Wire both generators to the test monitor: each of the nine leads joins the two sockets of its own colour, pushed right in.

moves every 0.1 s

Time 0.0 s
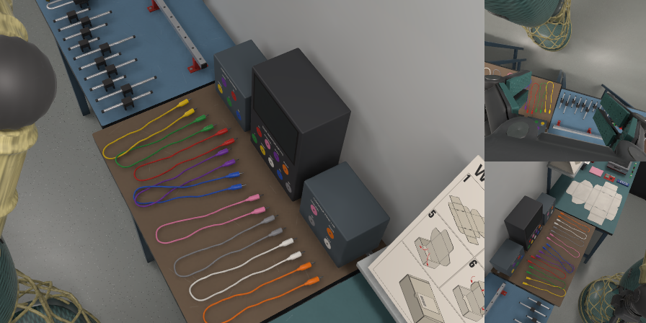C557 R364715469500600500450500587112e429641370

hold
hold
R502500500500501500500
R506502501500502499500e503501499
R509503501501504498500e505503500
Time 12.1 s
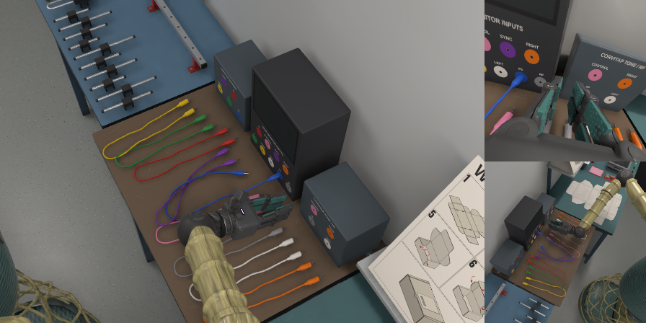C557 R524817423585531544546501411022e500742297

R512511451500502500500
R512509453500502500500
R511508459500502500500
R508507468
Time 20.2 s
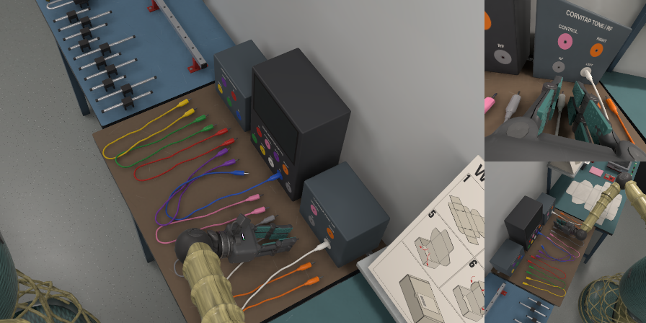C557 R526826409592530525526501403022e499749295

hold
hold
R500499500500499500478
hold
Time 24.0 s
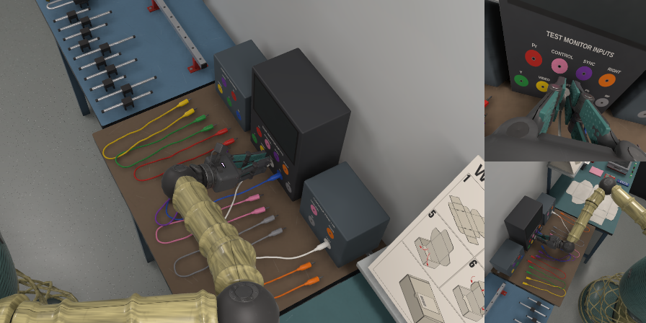C557 R512818459583531546548501412011e503746333

R511500506501500499500
R512500507501500498500
R511500506
R507500504
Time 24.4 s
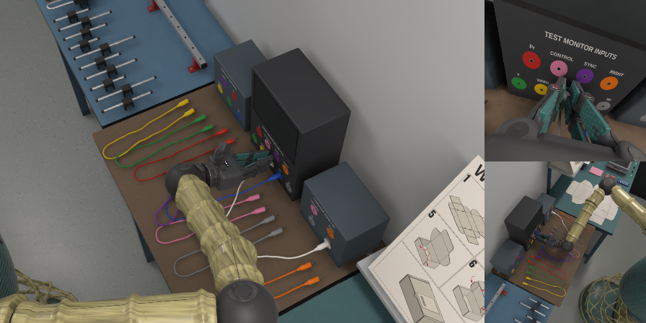C557 R514818460583531546548500412011e503746334

R504500502501500499500
R501500500500500500500
R500500500
hold
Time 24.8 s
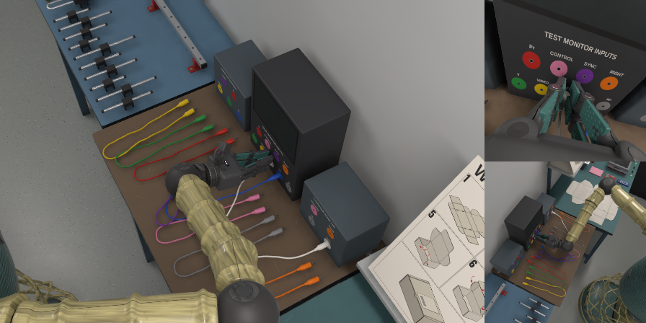C557 R514818460583531546548500412011e503746334

hold
R500500500500500500511
hold
hold
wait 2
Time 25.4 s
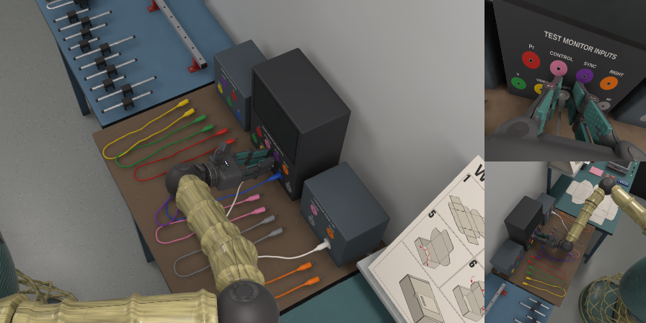C557 R514818460583531546548501412022e503746334

hold
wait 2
R496490497
R494481491
R499485474e500488474
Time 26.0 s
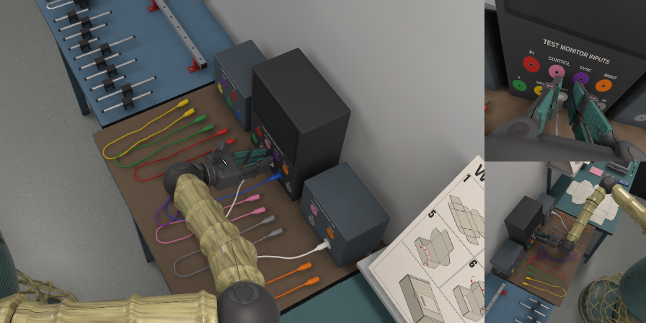C557 R513814458583531546548501412022e503744331

R505496458500501500500e500491459
R509506448
R510511447
R509513448
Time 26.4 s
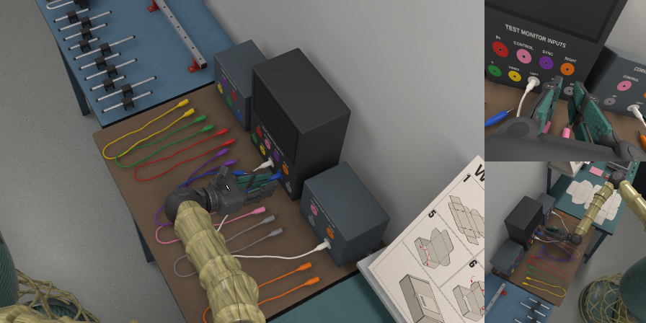C557 R515815440584531545547501412022e502742311

R508514449500501500500
R507512455
R506511464
R504510478
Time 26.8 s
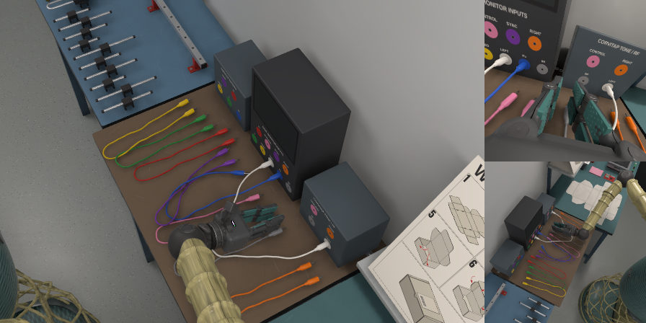C557 R519821418584531545547501412022e498745292

R502508489
R501504497
R500502499
hold
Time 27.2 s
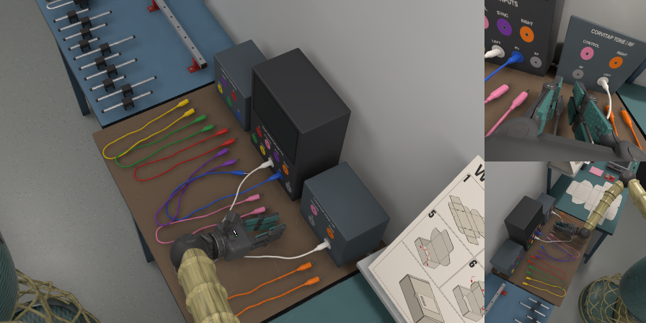C557 R519823415584531545547501412022e498746289

hold
R499504501
R499508501500501500500
R499508501
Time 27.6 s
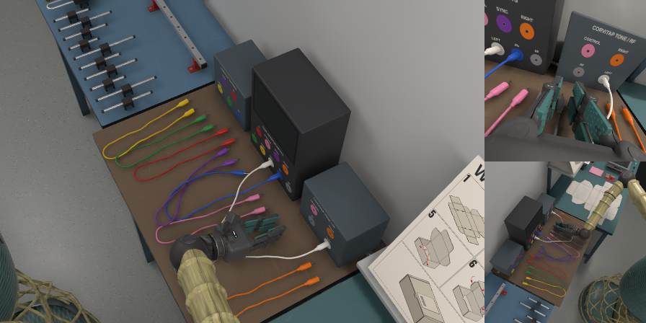C557 R519825415584531544546501411022e498747290

R500506501
hold
hold
R499500500500500500478
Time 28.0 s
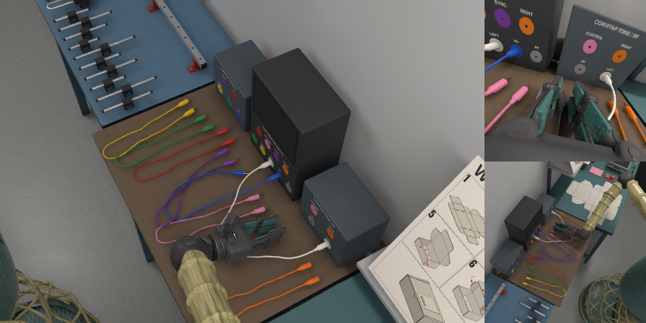C557 R519827415584531544546501411022e498748291

hold
hold
hold
hold
hold
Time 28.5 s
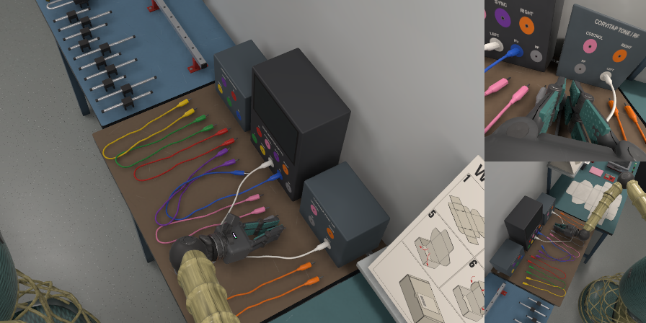C557 R519827415584531544546501411011e498748291

R504490500
R510481498500499500500
R518481496
R525487495500499500500
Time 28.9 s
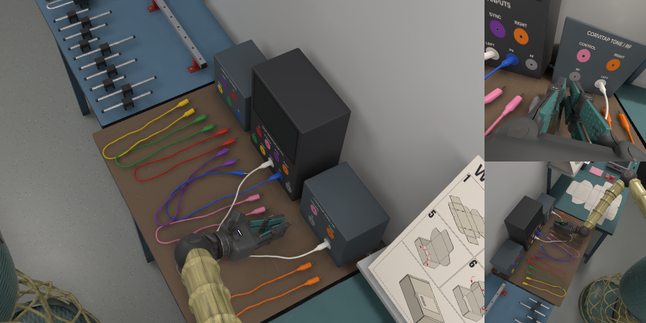C557 R523821414584531544546501411011e497744287

R524491497
R518494500500499500500
R512496502
R507498503
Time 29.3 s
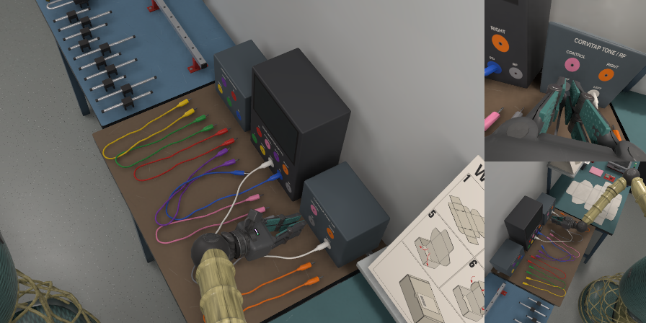C557 R532818414584531546548501412011e496742284

R504500502
hold
hold
hold
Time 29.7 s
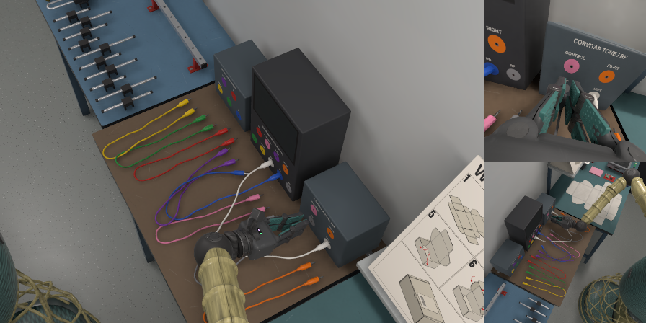C557 R533819414584531545548501412011e496742285

R502500503
R506500505
R509499506501500499500
R510499506
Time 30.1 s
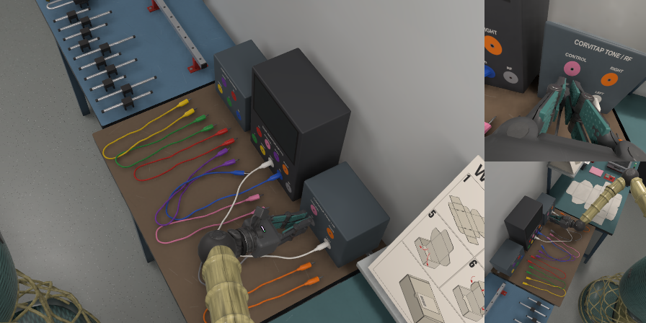C557 R535819416584530546547501412011e497742286

R512499507501500498500
R512499507
R510499506501500498500
R508499505
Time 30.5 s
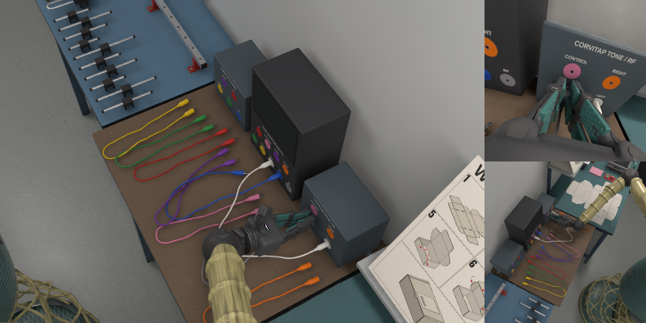C557 R537819417584530546548501412011e497742287

R505499502501500498500
R502499501500500499500
R501499501500500500500
R501499501
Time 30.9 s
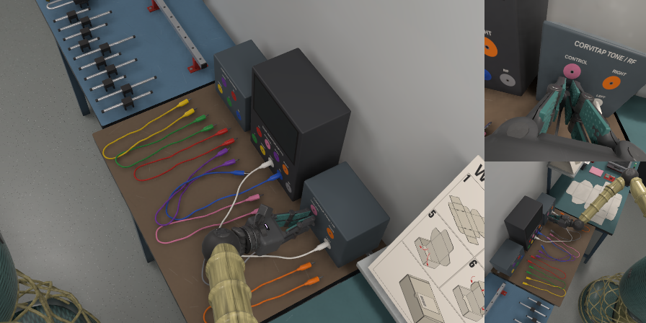C557 R537819417583531546548501412011e497742287

hold
hold
R501499501500500499511
hold
hold
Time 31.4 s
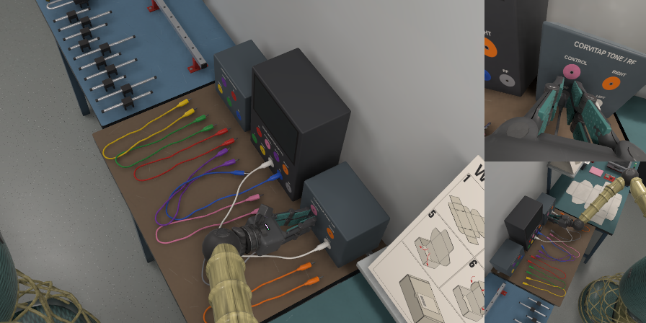C557 R538818417584531546548501412017e497742287

R499500501
hold
hold
hold
R496489498
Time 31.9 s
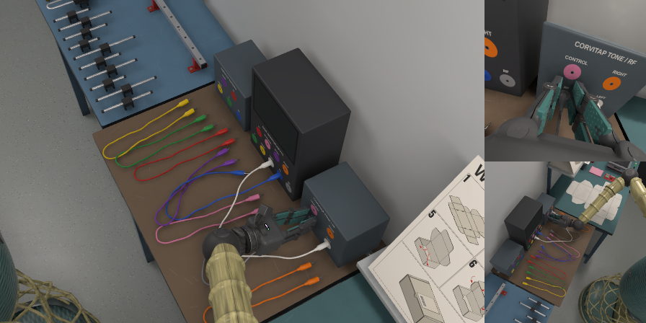C557 R537818417584530546548501412022e497742287

R490481499
R475487509500503500500
R462501520500505500500
R456512526500506500500
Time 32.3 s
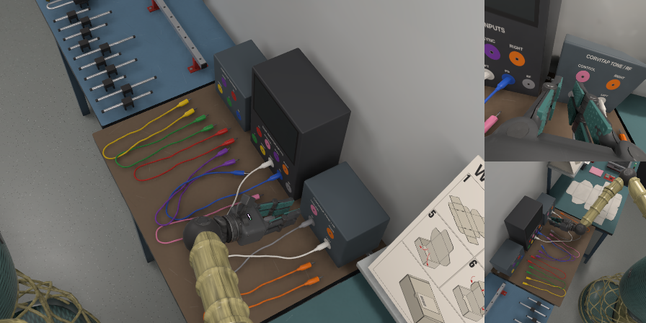C557 R526815422586530542544501410022e498740292

R455516526500507500500
R460515522500506500500
R468514518500505500500
R479512512
